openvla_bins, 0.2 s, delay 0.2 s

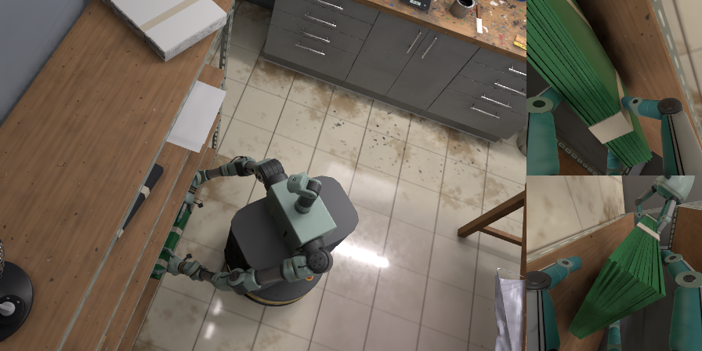R -461 221 2370, -45 89 -7, -55 -35 -76, 123, tips 0 -59 146, 65 37 147, -65 37 147. L -512 438 2242, -80 -4 59, 47 56 68, 83, tips 0 19 140, 55 -34 147, -55 -34 147. Camera 2428, 15 -42 -89

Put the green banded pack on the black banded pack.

120 134 132 126 126 128 220 128 128 128 128 128 128 128 128 128 128 128 128 128 128 128 122 128 128 128 128 128 128 128 128 128
